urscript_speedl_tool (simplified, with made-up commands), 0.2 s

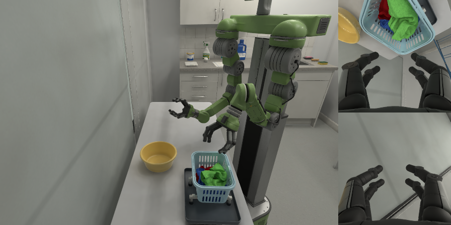R 19 514 1094, -80 -49 -35, 35 -85 39, 51, tips 18 -33 147, 18 33 146, -18 33 146, -18 -33 146. L 188 516 697, -47 85 -25, 60 10 -80, 71, tips 19 43 146, 18 -43 146, -18 -43 146, -18 43 146. Base. Camera 821, -1 45 89, 100 2 0

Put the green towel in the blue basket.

halt
